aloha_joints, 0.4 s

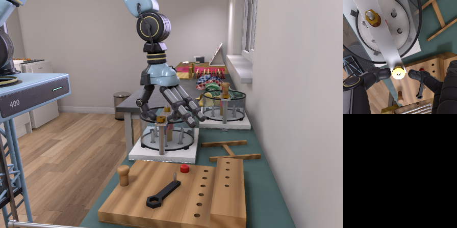R joints -33 25 -24 129 19 25 17, 555 95 143, 7 -3 -100, 92 -37 7, 40, tips 0 -33 158, 30 123 158, 0 30 160, -30 123 159. Torso joints 528. Camera 731 -689 406, -18 94 -29, 98 18 -1
[-0.573, 0.440, -0.416, 2.257, 0.324, 0.436, 0.289, 0.26, 0.000, -0.033, 0.158, 0.030, 0.123, 0.158, 0.000, 0.030, 0.160, -0.030, 0.123, 0.159, 0.528]

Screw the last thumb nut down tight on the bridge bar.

[-0.326, 0.408, -0.160, 2.265, 0.191, 0.408, -0.352, 0.22, 0.000, -0.028, 0.158, 0.030, 0.125, 0.156, 0.000, 0.026, 0.160, -0.030, 0.125, 0.156, 0.528]
